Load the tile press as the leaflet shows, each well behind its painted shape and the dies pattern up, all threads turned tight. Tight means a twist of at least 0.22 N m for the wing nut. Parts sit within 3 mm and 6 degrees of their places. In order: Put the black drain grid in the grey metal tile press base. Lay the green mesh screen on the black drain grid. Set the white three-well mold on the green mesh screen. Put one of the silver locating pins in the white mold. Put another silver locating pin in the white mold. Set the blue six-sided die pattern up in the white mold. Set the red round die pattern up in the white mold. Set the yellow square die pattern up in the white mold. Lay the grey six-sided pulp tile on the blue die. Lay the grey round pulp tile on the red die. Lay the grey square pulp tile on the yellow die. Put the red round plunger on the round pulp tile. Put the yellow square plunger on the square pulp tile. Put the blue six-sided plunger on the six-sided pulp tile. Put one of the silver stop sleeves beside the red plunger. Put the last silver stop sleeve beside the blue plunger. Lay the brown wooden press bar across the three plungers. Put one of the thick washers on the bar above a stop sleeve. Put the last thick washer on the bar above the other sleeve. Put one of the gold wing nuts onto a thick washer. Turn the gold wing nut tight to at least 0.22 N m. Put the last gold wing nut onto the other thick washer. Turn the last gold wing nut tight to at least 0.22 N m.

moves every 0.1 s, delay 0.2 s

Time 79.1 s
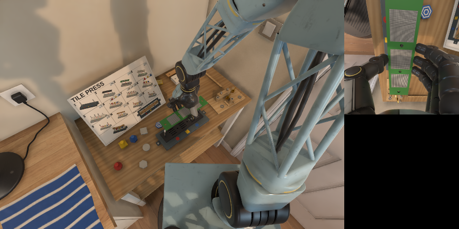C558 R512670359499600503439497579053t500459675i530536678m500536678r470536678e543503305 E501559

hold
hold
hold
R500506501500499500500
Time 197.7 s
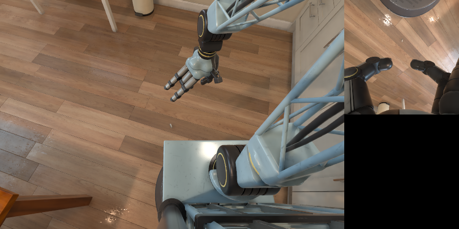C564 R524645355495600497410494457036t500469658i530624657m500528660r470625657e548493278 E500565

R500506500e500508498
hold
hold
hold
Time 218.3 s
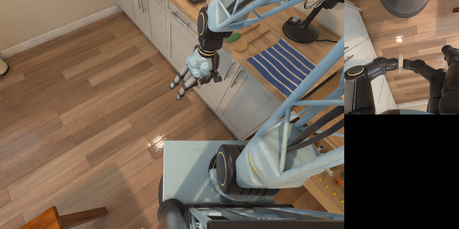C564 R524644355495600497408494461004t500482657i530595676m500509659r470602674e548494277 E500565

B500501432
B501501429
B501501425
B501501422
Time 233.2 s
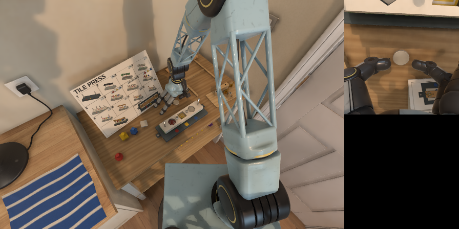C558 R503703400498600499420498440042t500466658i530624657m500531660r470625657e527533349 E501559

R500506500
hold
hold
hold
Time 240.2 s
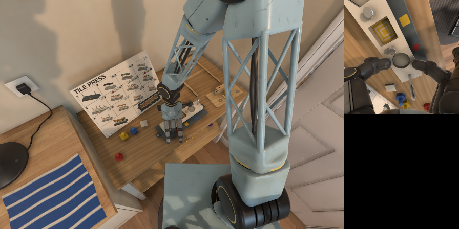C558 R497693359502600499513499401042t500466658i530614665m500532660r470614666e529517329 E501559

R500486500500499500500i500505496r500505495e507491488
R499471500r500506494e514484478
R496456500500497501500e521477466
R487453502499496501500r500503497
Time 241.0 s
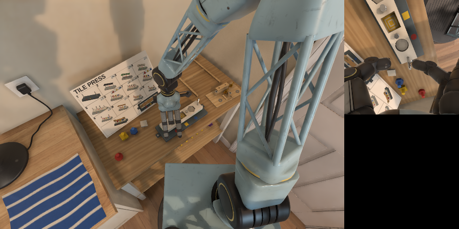C558 R491674360501600499518499402042t500466658i530625657m500532660r470618663e536508316 E501559

R450541506500495501500
R454542505500496501500
R462540503501496501500r500506495e461530525
R473536503501497501500e466526518
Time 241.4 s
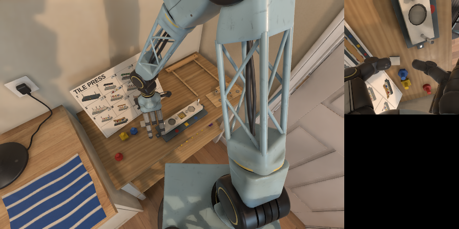C558 R470683362501600498525497403042t500466658i530625657m500532660r470616665e523518328 E501559

R484528501501498501500
R494519501r500505496
R499509500r500505496
Rr500505496
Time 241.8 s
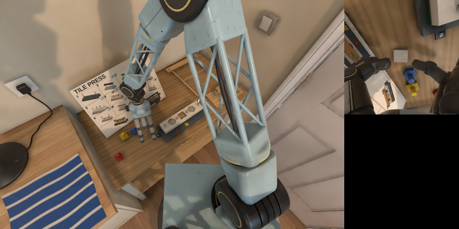C558 R458699363501600498530497405042t500466658i530625657m500532660r470618663e508530337 E501559

Rr500504496
Rr500503497
hold
R500503500500499500500
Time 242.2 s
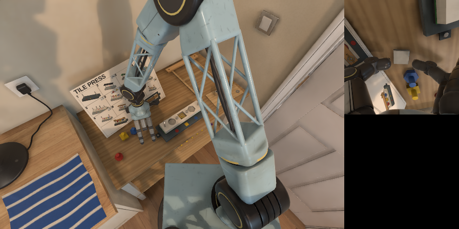C558 R458700363501600498530498405042t500466658i530625657m500532660r470623659e508530338 E501559

R500506499
R499508499500499501500
R500509499
R500509499
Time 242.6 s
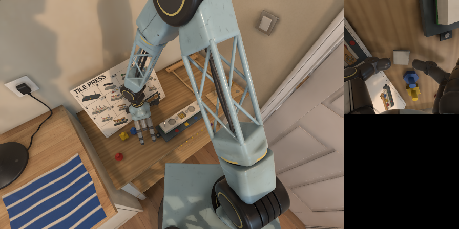C558 R458701363501600498530498405042t500466658i530625657m500532660r470624657e507531338 E501559

R500509500
R500506500
hold
hold
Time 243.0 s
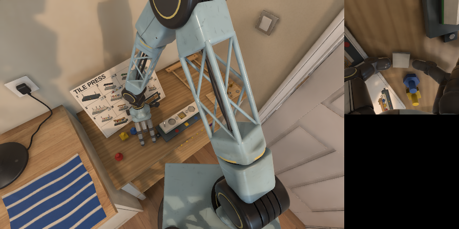C558 R457705362500600498531498405042t500466658i530625657m500532660r470625657e506533340 E501559

hold
R500500500t500504500m500497500
Rt500506500m500495500
Rm500495500
Rt500504500m500495500
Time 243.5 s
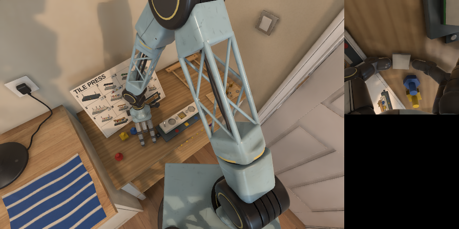C558 R458706362500600498531498405038t500469658i530625657m500530660r470625657e505534340 E501559

Rt500503500m500495500
Rt500499500m500495500
Rt500499499m500497498r500499501
Rt500501498i500497503m500495497r500495505
R500496500500501500500i500494505r500493506
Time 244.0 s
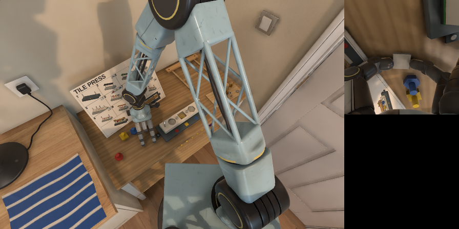C558 R457706363500600498531498405031t500471658i530625657m500525661r470625657e505534340 E501559

R501486500500504500500t500504499i500493506m500496499r500493506
R506475501500513500500i500494505m500495499r500493505
R516470502499528500500t500505499i500492506r500492506
R526473503499541500500t500505498i500492506m500493497r500492506
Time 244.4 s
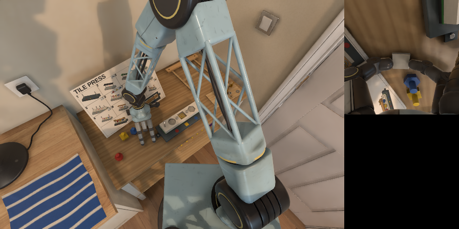C558 R458704362500600498529498404030t500471657i530620661m500524659r470619662e507532339 E501559

R531480504500546500500t500506498i500492505m500492497r500492505e511479477
R532486504500547499500i500492505r500492505e506483478
R530489504500547499500i500493504e505486482
R531491504499547500500i500492505m500491496r500493504e504488484
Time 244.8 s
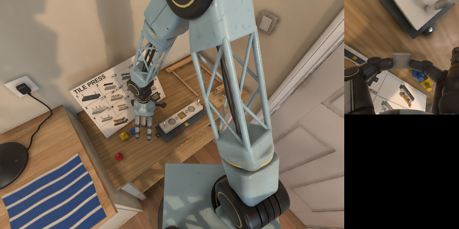C558 R466693364498600498479498402030t500471658i530611668m500525660r470610669e513523331 E501559

R530491504500546500500e503489485
R529492503500546499500i500494503e502490486
R529493503500546499500i500497501r500497501e501491486
R529493503500547499500e500493486
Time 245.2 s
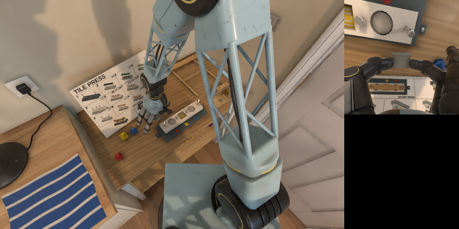C558 R479689366497600499423497436030t500472658i530602673m500525661r470601674e515518324 E501559

R530493504500546499500i500497501r500497501e500493486
R530493504500546499500i500496501r500496502e499493487
R532493504500546500500e499494489
R533495504500546500500
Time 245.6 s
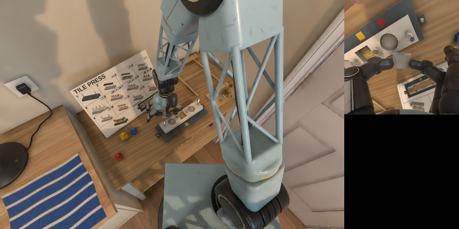C558 R492686368498600501400498505030t500472658i530597675m500525661r470598675e516514318 E501559

R536499504500545499500
R533505504500540499500
R523511502500528499500
R512513501500516499500
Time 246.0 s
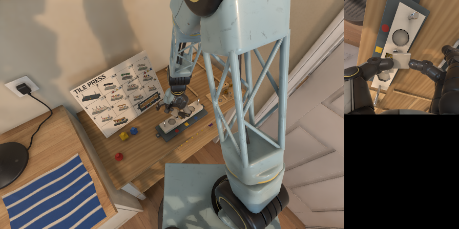C558 R504684369498600502419497558030t500472658i530595676m500525661r470595677e516513316 E501559

R504509501
hold
hold
R499500500501500500500
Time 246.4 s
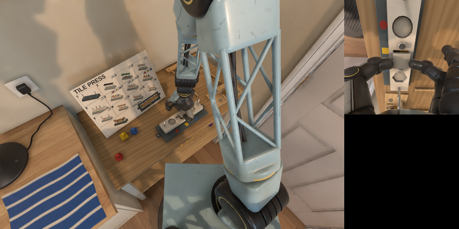C558 R511689370499600502439498579030t500472658i530595676m500525661r470595677e515515319 E501559

R499500500
hold
hold
R501502500499500501500
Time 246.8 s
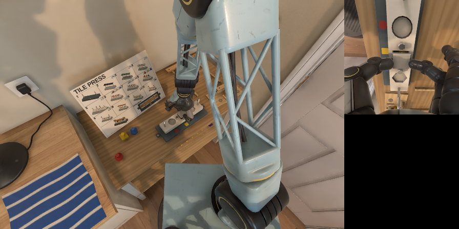C558 R510689370499600503439497579030t500472658i530595676m500525661r470595677e514515319 E501559

R501504500499500502500
R502506501499500503500
R502506501
R501505500500500502500
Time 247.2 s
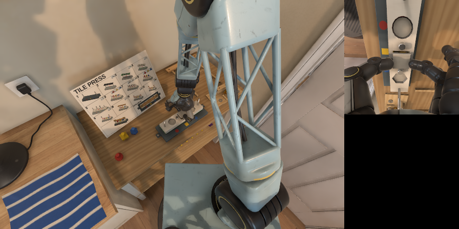C558 R510689370498600502439497579030t500472658i530595676m500525661r470595677e516515320 E501559

R500504500
R500503500
R500503500
hold
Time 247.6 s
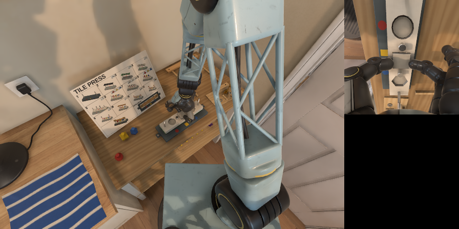C558 R511692370496600502439496579030t500472658i530595676m500525661r470595677e519516324 E501559

R500501500
hold
hold
hold
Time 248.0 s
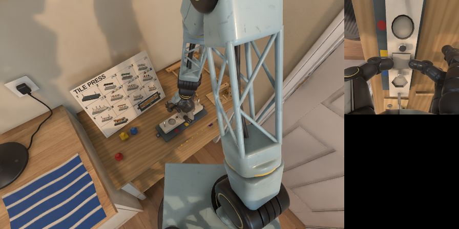C558 R511693370496600502439496579030t500472658i530595676m500525661r470595677e519517325 E501559

Rt500503499m500495498
Rt500501500m500499500
Rt500499500m500501500
hold
Rt500498500m500502500
Rt500497500i500509496m500504500r500509496
Rt500494500i500514493m500506500r500516491
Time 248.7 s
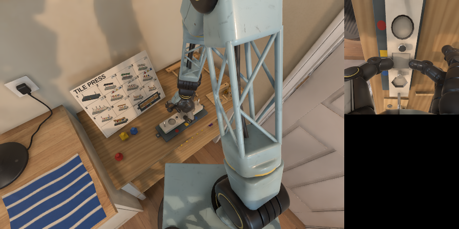C558 R511693370496600502439496579030t500471658i530595676m500525661r470595677e519517325 E501559

Rt500495500i500517491r500517490
Rt500497500i500516490r500515490
Ri500514490r500515489
Ri500512491r500512491
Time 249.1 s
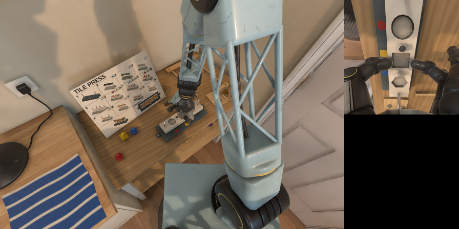C558 R511693370496600502439496579041t500466658i530610668m500531661r470610668e519517325 E501559

hold
R500495499i500504496r500504497
R499485499
R492473494i500501499
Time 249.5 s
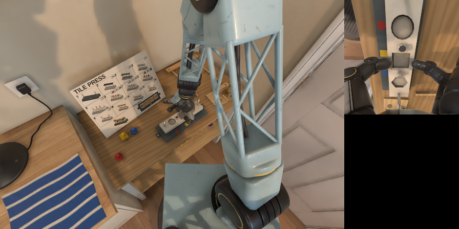C558 R511693370496600502439496579042t500466658i530623658m500531661r470623658e519517325 E501559

R480464486i500503497e502479459
R467465478i500503497r500502498e503479457
R457473471501500499500i500505496e505483464
R450484467e499489473
